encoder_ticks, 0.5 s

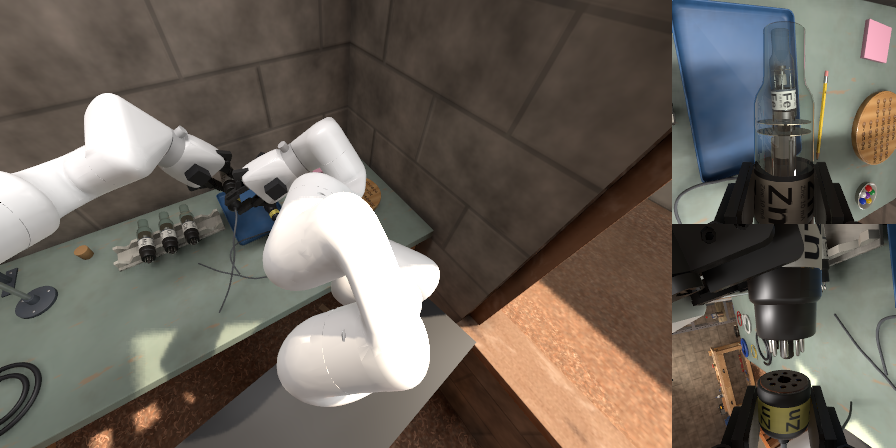R joints -70 -61 49 150 98 109 -16, 429 -148 197, 32 82 -48, -25 -42 -87, 31. L joints 25 22 19 88 15 48 25, 527 -153 193, 9 -50 -86, -19 -86 48, 37. Camera -44 -48 650, 48 -40 -78, -64 -77 0
1251,1353,2610,3755,3164,3283,1871,31,2337,2294,2266,3044,2222,2599,2327,37

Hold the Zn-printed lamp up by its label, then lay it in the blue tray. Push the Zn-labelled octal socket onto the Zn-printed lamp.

1220,1387,2635,3736,3162,3281,1819,0,2336,2293,2266,3045,2222,2599,2327,27
